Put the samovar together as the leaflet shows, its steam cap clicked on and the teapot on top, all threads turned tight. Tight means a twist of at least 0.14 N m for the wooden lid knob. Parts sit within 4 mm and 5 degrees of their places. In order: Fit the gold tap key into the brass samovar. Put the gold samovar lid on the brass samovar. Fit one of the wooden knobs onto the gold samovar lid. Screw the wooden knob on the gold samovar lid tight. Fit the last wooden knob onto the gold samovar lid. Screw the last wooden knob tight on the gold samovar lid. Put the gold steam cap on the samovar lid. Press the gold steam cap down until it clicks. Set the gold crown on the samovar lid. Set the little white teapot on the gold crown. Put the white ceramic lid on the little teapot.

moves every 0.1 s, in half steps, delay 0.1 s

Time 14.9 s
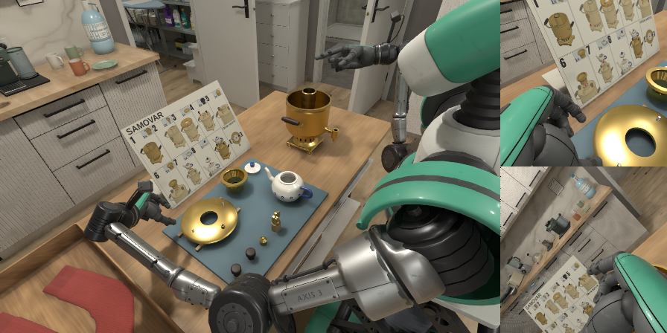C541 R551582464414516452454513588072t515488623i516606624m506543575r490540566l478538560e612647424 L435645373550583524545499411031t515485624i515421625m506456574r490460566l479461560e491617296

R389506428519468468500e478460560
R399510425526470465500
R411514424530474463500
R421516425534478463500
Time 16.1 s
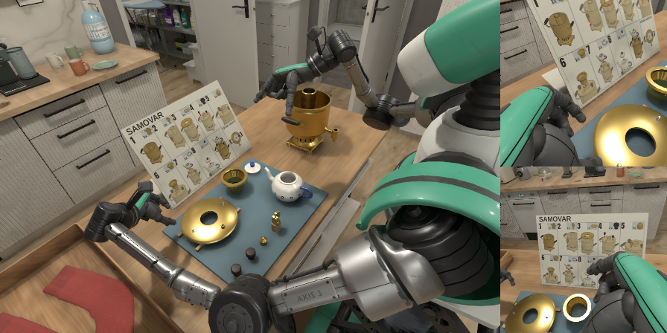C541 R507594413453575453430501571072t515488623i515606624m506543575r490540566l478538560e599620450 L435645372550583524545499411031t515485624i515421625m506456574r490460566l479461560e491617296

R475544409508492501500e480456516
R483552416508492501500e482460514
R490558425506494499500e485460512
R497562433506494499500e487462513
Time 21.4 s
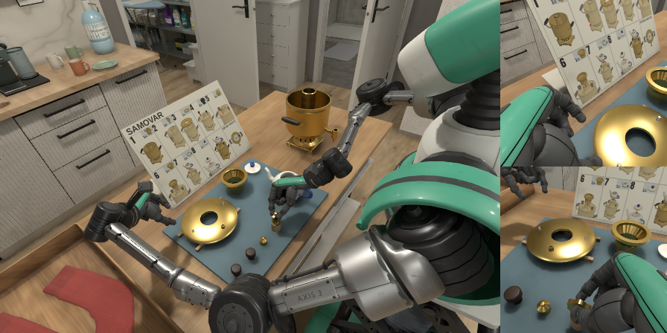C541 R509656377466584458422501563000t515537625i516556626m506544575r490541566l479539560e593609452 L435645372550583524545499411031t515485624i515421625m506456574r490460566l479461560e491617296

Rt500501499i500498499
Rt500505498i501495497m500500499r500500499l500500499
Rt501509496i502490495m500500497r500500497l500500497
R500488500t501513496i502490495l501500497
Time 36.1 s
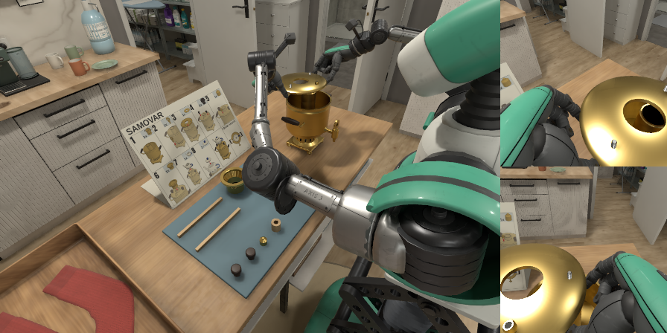C541 R560604489451584475455500589032t515515624i515579625m507543574r490540566l479539560e671580443 L521605469549584523546498411032t515486624i515420625m506456574r490460566l479461560e508591356

R533522534 L538520538e527468527
R514524516 L520524520e515486514
R502518502 L507518507
Li501501501
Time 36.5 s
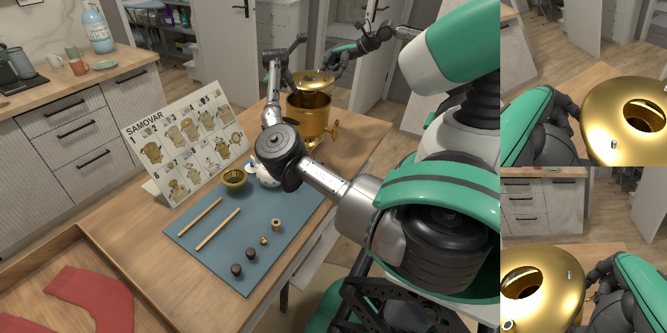C541 R566608495451584475455500589031t515515624i515579625m507543574r490540566l479539560e673580442 L528608476549584524546498411031t515486624i515421625m506456574r490460566l479461560e511588359

Rt500501501
L506500501
Rt500500501i501498501 Lt502499500
hold
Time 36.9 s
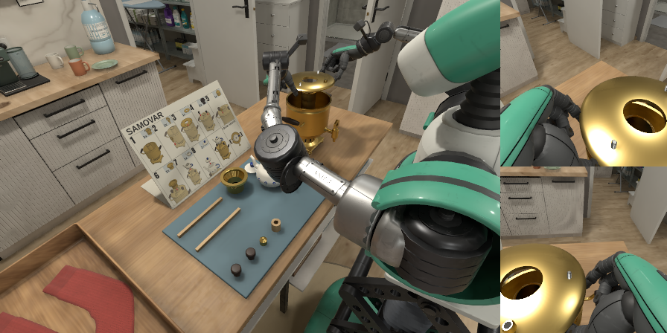C541 R566608496451584475455500589031t515515625i515579625m507543574r490540566l479539560e673580442 L528609476549584524546499411032t515486624i515421626m506456574r490460566l479461560e511588359

R496502496i501498500
R496506496 L504506500i500501499
R498514496502500502500t501501499 L504514500504502500500e494496497
R498520496504500502500 L504520502506502503500i501500499e492498495
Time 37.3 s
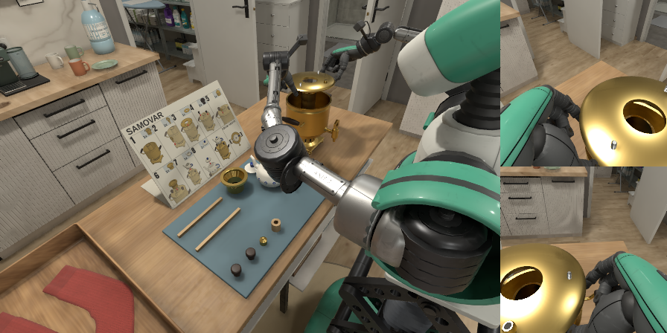C541 R566609496451584476455500589032t515514625i515579625m507543574r490540566l479539560e673580441 L528610476549584524546499411032t515486624i515421625m506456574r490460566l479461560e511589359

R499522494506500503500 L504522502506502503500t503498500e492498495
R498522496 L504522500e494500495
R498522496504500500500 L504522500e496498496
R498524496i501499500 L504524500502500500500e496496498
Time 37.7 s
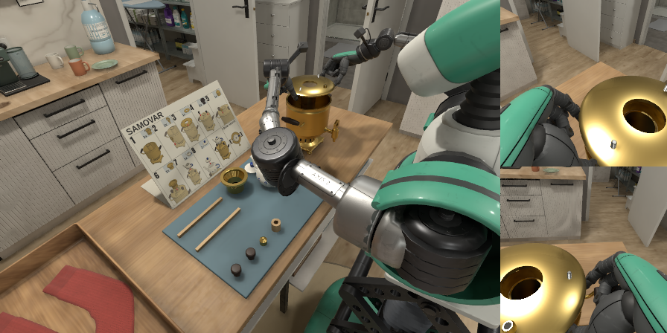C541 R566613496450584479456497590031t515515624i515579625m507543574r490540566l479539560e674580440 L528614476548584526545502411032t515486624i515421625m506456574r490460566l479461560e509590358

R498526496 L504524500e496496498
R498524498498498500500t502500500 L502522500i500500501e498494500
R498520498496498500500 L500518498498500500500e500490502
R500518498496498500500 L496514498496500500500e500486502
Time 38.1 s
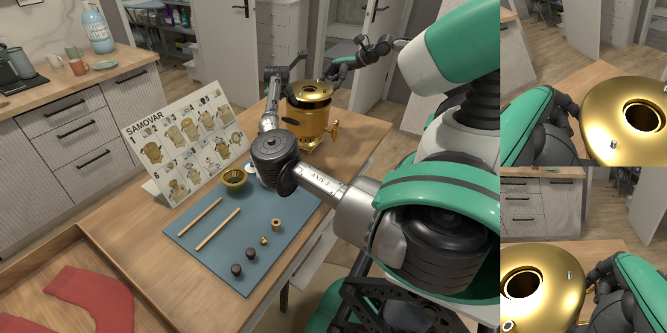C541 R567617496450584478456497590032t515515624i515579625m507543574r490540566l479539560e674580440 L528618476548584526545502411032t515486624i515420626m506456574r490460566l479461560e508589357

R502518498494498497500 L496514496494500499500e500486502
R504516500t501500501 L494512495e498488500
R504512502 L494512495498498500500e496488498
R506514501t499500500 L492512495t500499501e496490498
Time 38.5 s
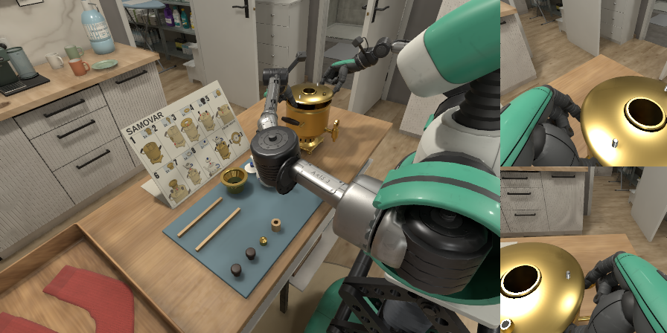C541 R567621496452584475455500589032t516514625i516579625m507543574r490540566l479539560e674580441 L527621475548584524546499411031t516485624i515421626m506456574r490460566l479461560e508588357

R506512501 L496512496e496490498
R504512500 L496512498e498494500
R504514500 L496512498t501500500e498496500
R504512500i499500500 L496510498t501500499
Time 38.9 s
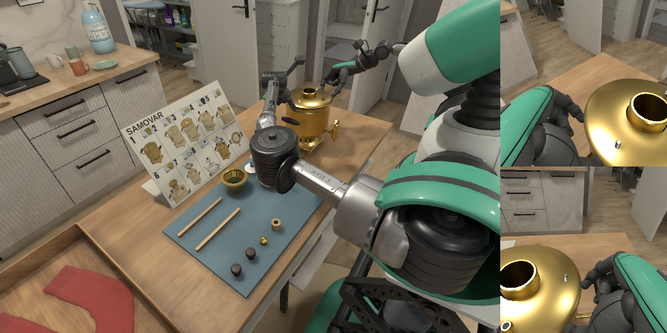C541 R568623496451584475455500589031t515514624i516578625m507543574r490540566l479539560e674580440 L526623475548584524546499411031t515485625i515421626m506456574r490460566l479461560e507587356

hold
Ri499501500 Lt501500499
hold
hold
R508500505 L488500497t500501500
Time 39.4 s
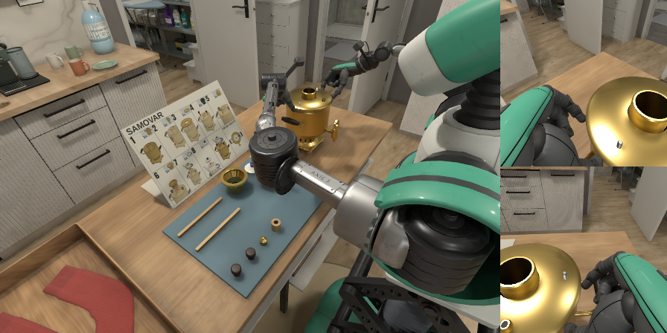C541 R569623496452584475455500589032t515514624i515579625m507543574r490540566l479539560e674580440 L526623475548584524546499411031t516485624i515421626m506456574r490460566l479461560e507587356

R515496510498500500500 L479494492
R521482514 L473482487
R525470515 L473470487e485472488
R531454515 L469454485e484460484
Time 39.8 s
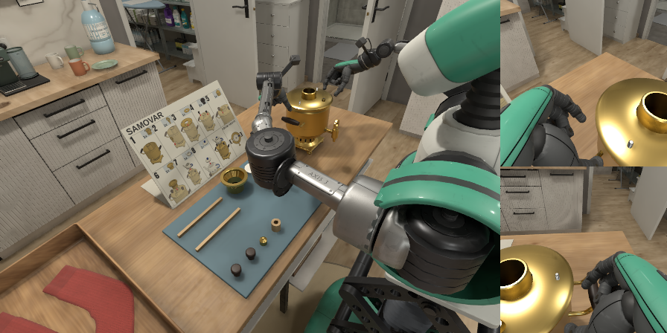C541 R572620499451584475455501589032t515514624i515579625m507543574r490540566l479539560e676580439 L521620473548584524546499411032t516486624i515421626m506456574r490460566l479461560e505586354

R535446516 L466446482e484460484
R531452513 L472452483
R521468510 L479468488
R512484505 L490484495
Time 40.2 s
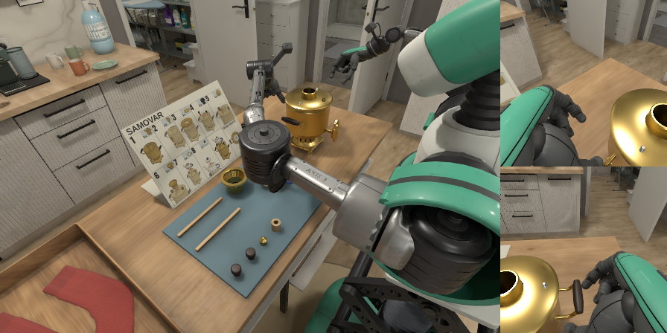C541 R578610501451584475455501589032t515514624i515579625m507543574r490540566l479539560e677580437 L515610470548584525546500411032t516486624i515421626m506456574r490460566l479461560e502580351

L496496498
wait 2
L500502500
Rt500499500i500502500m499500501
Rt500494501i502508501m499501512
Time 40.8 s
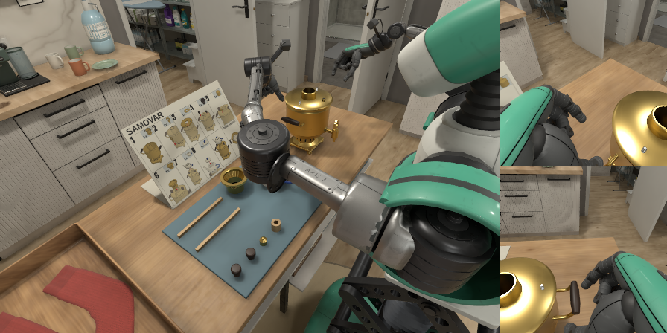C541 R579609502452584475455501589032t515514624i515580625m506543574r490540566l479539560e677580437 L515609470548584524546499411032t516486624i515421626m506456574r490460566l479461560e502580351

Rt500484501i505517501m498515535
Rt500478499i507522499m499537546
Rt500480498i506514499m501557537
Ri504510498m502547517
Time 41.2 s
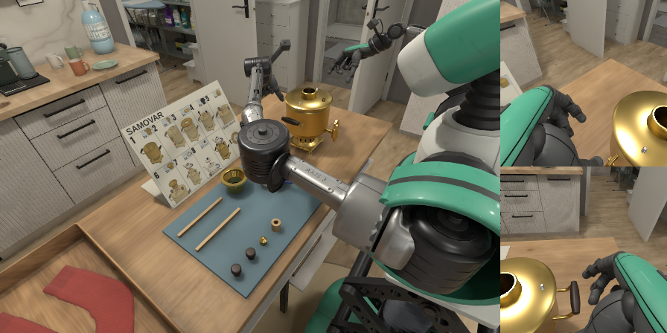C541 R579609502452584475455501589082t515493624i521602625m505577623r490540566l479539560e677580437 L515609470548584524546499411032t516486624i515421626m506456574r490460566l479461560e502580351

Ri502504499m502528502
Rm500511499
R500502500
Rm500502500
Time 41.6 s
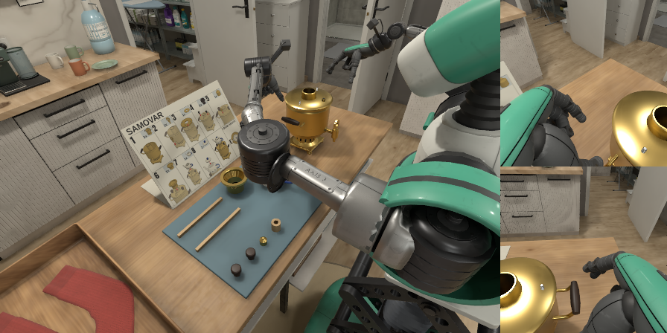C541 R579609502452584475455501589096t515488623i523606624m506606625r490540566l479539560e677580437 L515609470548584524546499411032t516486624i515421626m506456574r490460566l479461560e502580351

R493504489502498500500t500510501i500494501m500493500 L495502487
R483506472504494498500t500516501i500489501m500488500 L487500468500496502500
R469506446506488497500t500515501i500488501m500488500 L476500441499492506500
R456502421506482497500t500512500i500489500m500488500 L467498414501488508500e441474413
R446498404509478495500t500513500i500489500m500488500 L459498397501486510500e440470397
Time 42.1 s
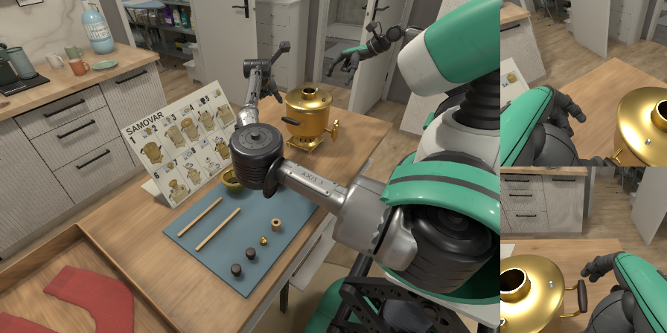C541 R574610495454585475450499587075t515503624i523593626m506594625r490540566l479539560e678580436 L512609462545585526549501413032t516486624i515421626m506456574r490460566l479461560e494578340

R440494399511476495500t500514500i500490500m500488500 L455498389501486512500e449470392
R438492399511476495500t500513500i500489500m500488500 L455498391501486512500
R436496401511476495500t500504500i500489500m500488500 L453498390501486510500
R434500403511476495500t500502500i500494500m500495500 L451500392499486510500
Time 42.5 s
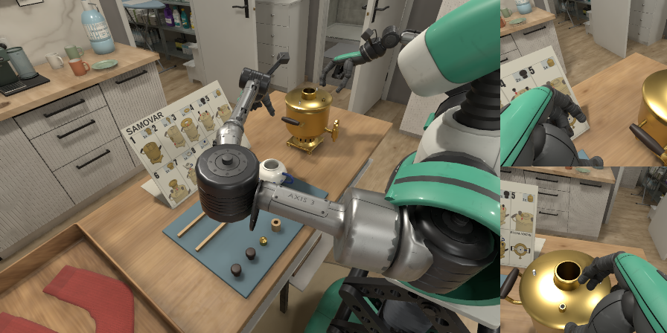C541 R563609474461588474436495577046t515519624i523580626m506579626r490540566l479539560e675579439 L502608440535588532558506419032t516486624i515421626m506456574r490460566l479461560e484574318

R432504404508476497500t500502500i500494500m500495500 L449500392499484512500e486490390
R429510406508476497500t500499500i500499500m500499500 L449498394501484512500e495488395
R427518408511476495500t500503499i500496499m500496499r500500499 L449498394501486512500e502494390
R425524410511476495500t500501500i500499500m500499500r499500500 L447498394499486512500e509498392
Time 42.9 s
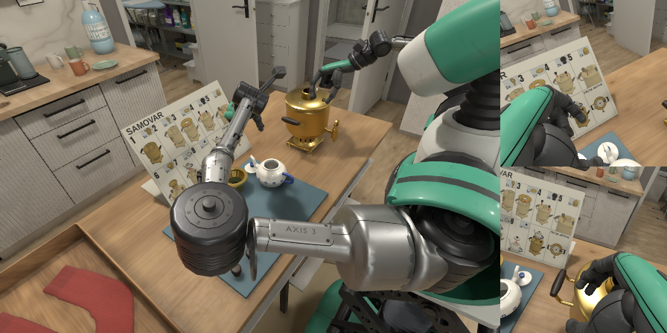C541 R549610455469591474424492565039t515519624i523573626m506573625r490540566l479539560e665580448 L492608419524590536566512426032t516486624i515421626m506456574r490460566l479461560e483574296

R427530414511476495500t500503500i500498500m500498500r500500499 L447500394499484512500e517502397
R426534416510476497500t500506499i500496499m500497499r500500498l500500498 L445496396501484512500
R429542414510478497500t500501500i501500500m500501500r500500501l501500500e401516544 L447498394501486510500
R431544414509478495500t500499500r500500501l500500501 L447498394499486510500
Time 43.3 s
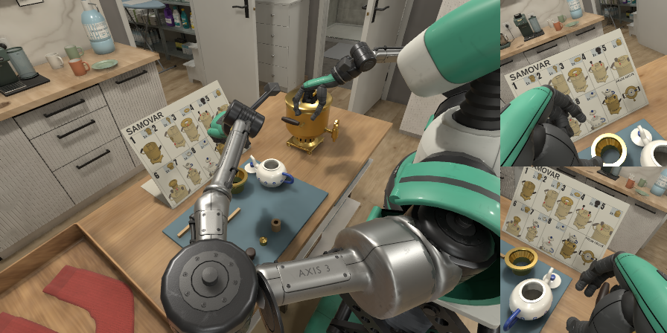C541 R534616438476594476414491550031t515524624i523570625m506570625r490540565l479539559e647585459 L481607398513591539572519433032t516486624i515421626m506456574r490460566l479461560e487576274

R433546414511476495500l500500501 L449498394499484512500
R435548413511476495500i500501500 L449500394499484512500
R437548411510476497500 L451500394501484512500
R439548409510478497500e385520500 L455500395501484510500
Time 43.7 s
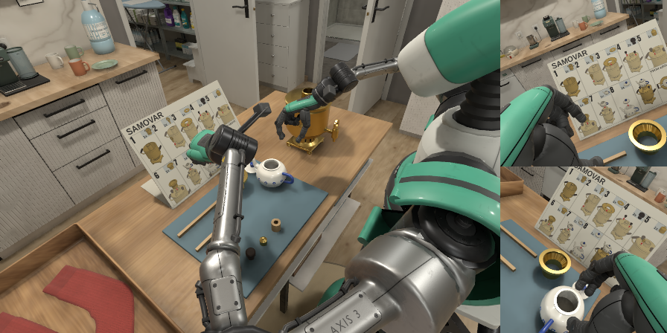C541 R521625420483597480407491535035t515522624i524572625m506572625r490540566l478539560e624590463 L470606376501592540577524442032t516486624i515421626m506456574r490460566l479461560e498580255

R441548407510478497500e388516492 L457500393501484510500
R446546406510476497500 L459500391501486512500
R448544404511476495500 L461500389501486512500
R450544402511478495500 L461502389501484512500e584522445
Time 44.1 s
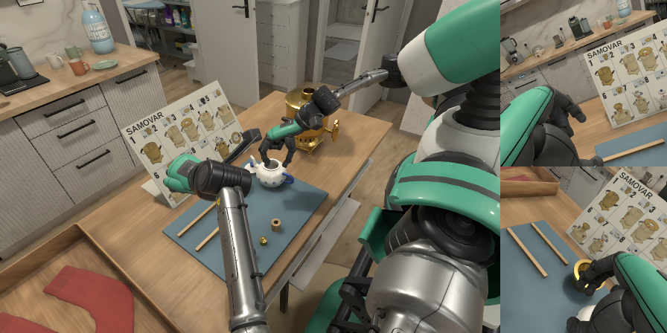C541 R509635402489598485402492518035t515522624i524572625m506573625r490540566l478539560e601594460 L461606354489591541581532450032t516486624i515421626m506456574r490460566l479461560e515584240

R452540398510478497500 L463502390501484510500e585526453
R455540397508476497500 L463502390501484510500e585526461
R457538395508476497500 L465500390501484512500e584520469
R461538395510476497500 L467502392501484512500e579518476
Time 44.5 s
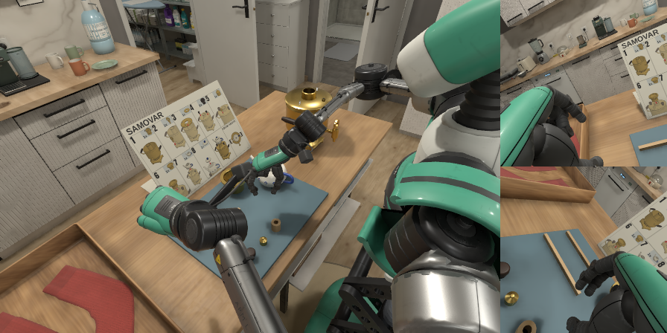C541 R499643381495599490400495501035t515522624i524572625m506573625r490540566l478539560e580597449 L453605332478589540583538460032t516486624i515421626m506456574r490460566l479461560e532589231

R463538396510476497500 L467502398501486510500e568514483
R466542400511478495500 L471502414501488508500e551512489
R471548408509480495500 L476502437499492506500
R479550431506484497500 L486502464500494504500
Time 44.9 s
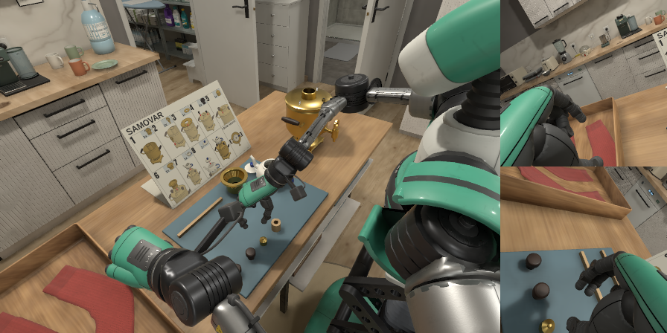C541 R492650361500600498401499485035t515522624i524572625m506573625r490540566l478539560e565599434 L447605312468587538584545468032t516486624i515421626m506456574r490460566l479461560e544591229

R490548465504488500500 L494502485
R497536490
hold
hold
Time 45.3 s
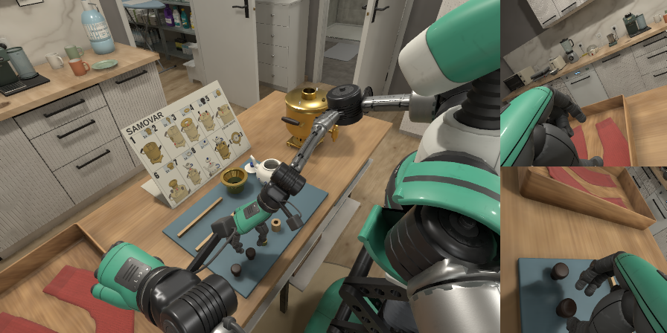C541 R490659354500600500403500478035t515522624i524572625m506573625r490540566l478539560e563602429 L445605309467587537584545469032t516486624i515421626m506456574r490460566l479461560e545591229

R500502500
hold
R500506500t500501500i500498500m500498500
R500518502500500498500t500504500
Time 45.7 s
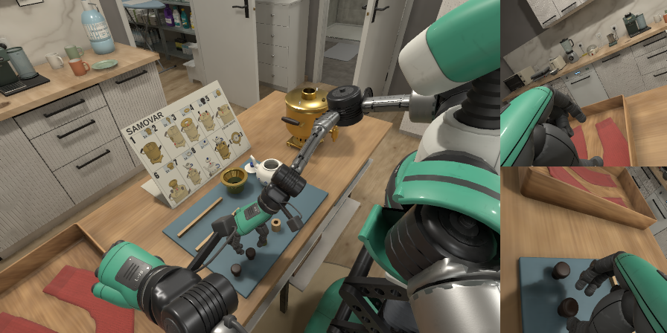C541 R490659354500600500403500478035t515522624i524572625m506573625r490540566l478539560e563603429 L445605309467587537584545469032t516486624i515421626m506456574r490460566l479461560e545591229

R500532502t500501500
R500536500t500504500i500498500m500498500
R500532500t500501500i500497500m500497500e498506498
R500522500t500503500i500495500m500495500e498500500
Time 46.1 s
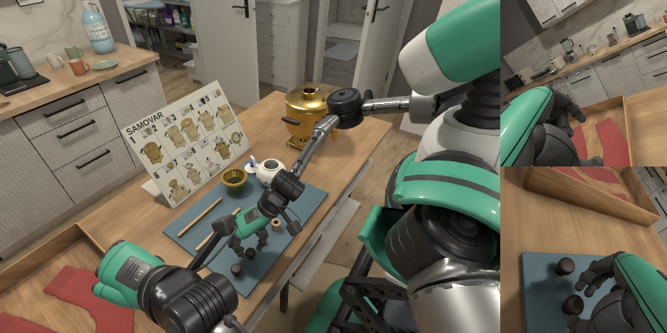C541 R490664354501600500403501478030t515525624i524569625m506570625r490540566l478539560e563605428 L445605309467587537584545469032t516486624i515421626m506456574r490460566l479461560e545591229

R500512500t500503500i500495500m500495500
Ri500495500m500495500
Rt500503500i500495500m500495500
R500502500t499500500i500499500m500499500
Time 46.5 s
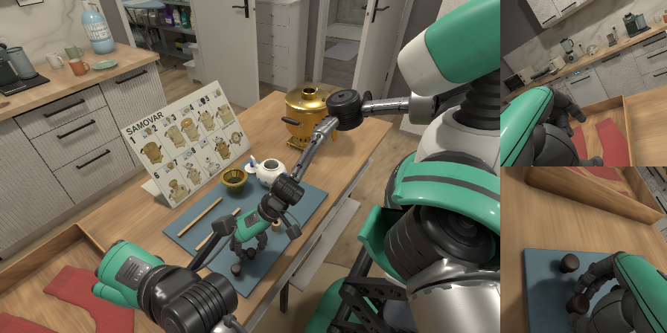C541 R490666354501600500403501478022t515527624i524564626m506564625r490540566l478539560e563605428 L445605309467587537584545469032t516486624i515421626m506456574r490460566l479461560e545591229

Rt500506499i499498499m500498499r500500499
Rt501512497i499496498m500497498r500500497l501500497
R500490500t502515496i499494498m500494497
R500470500r500500497
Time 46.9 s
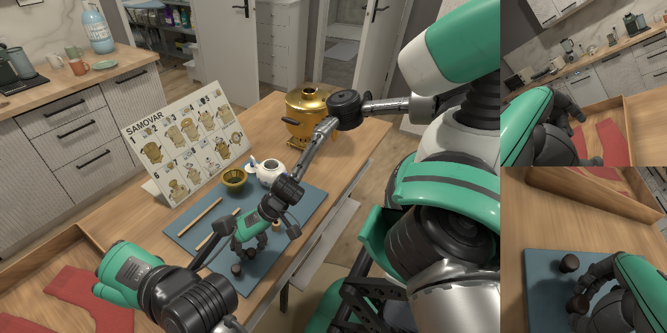C541 R490666354501600500403501478020t515528624i524563625m506564625r490540564l479539558e563605428 L445605309467587537584545469032t516486624i515421626m506456574r490460566l479461560e545591229

R505448511i499493498m500493497r500500497l501500497
R515440528500498500500
R525438553500496500500m500493498r500500497e530458557
R536444576500494500500r500501497l500500498e549458572
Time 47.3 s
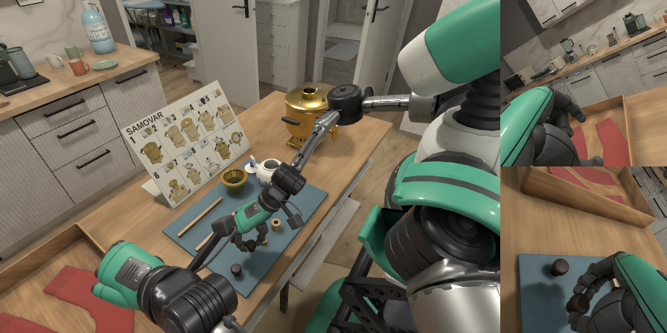C541 R492655357501600500403501477020t515529624i524563625m506564625r490540561l479539555e565600435 L445605309467587537584545469032t516486624i515421626m506456574r490460566l479461560e545591229

R542450593500494500500e566460579
R546454599500494498500e578464579
R548458602500494498500r500501498l500501498e583466571
R548458602500494498500e590468564
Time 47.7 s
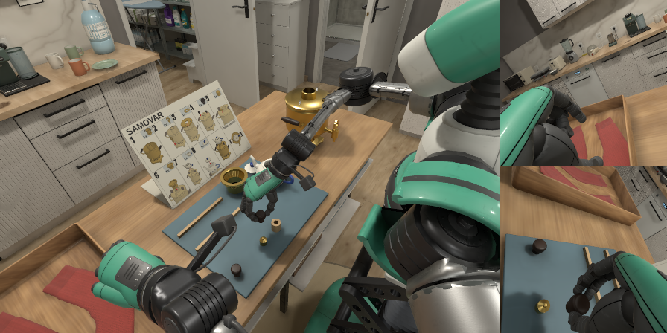C541 R500645376500600500404500473020t515529624i524563625m506563625r490541558l479539553e580593450 L445605309467587537584545469032t516486624i515421626m506456574r490460566l479461560e545591229

R546458599500492498500e593468556
R546458599500492500500r499501499l500501499e596468546
R546456599500494500500
R546454599500494498500
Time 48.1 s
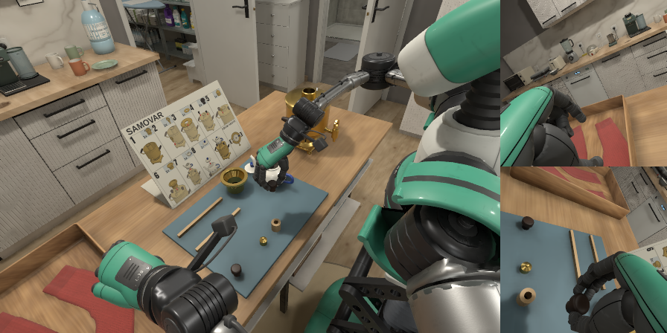C541 R510636396500600500405500469020t515529624i524563625m506563625r490542556l478541551e600588460 L445605309467587537584545469032t516486624i515421626m506456574r490460566l479461560e545591229

R546452597500494498500
R544452597500494498500
R544450597500494498500
R544450597500494498500
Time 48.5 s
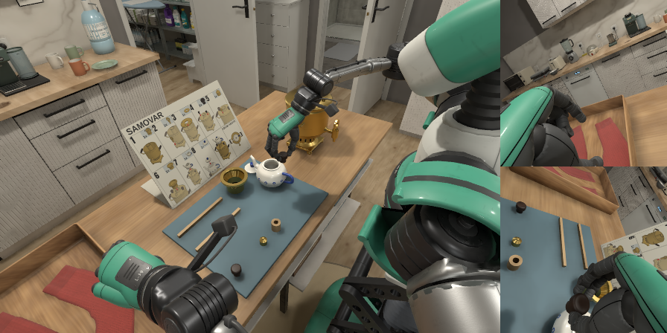C541 R519626415500600500406500465020t515529624i524563625m506563625r490542556l478541551e618585463 L445605309467587537584545469032t516486624i515421626m506456574r490460566l479461560e545591229

R544448597500494500500
R544450597500494500500e563482497
R544452597500494498500e551484495
R544454597500494498500e541488494
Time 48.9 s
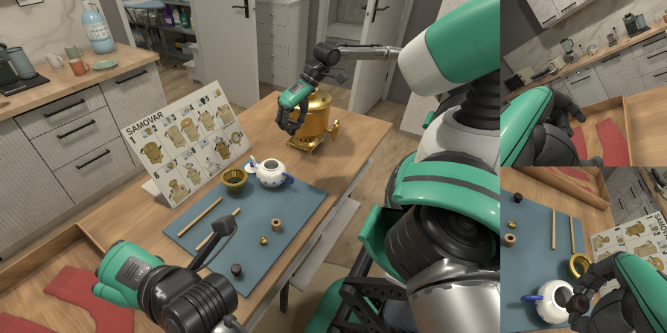C541 R528615435500600500408500461020t515529624i524563625m506563625r490542556l478541551e631582463 L445605309467587537584545469032t516486624i515421626m506456574r490460566l479461560e545592229

R546458599500494498500e535490494
R548462602500494500500e531490493
R548468602500494500500e523492494
R548474602500494500500e512494497
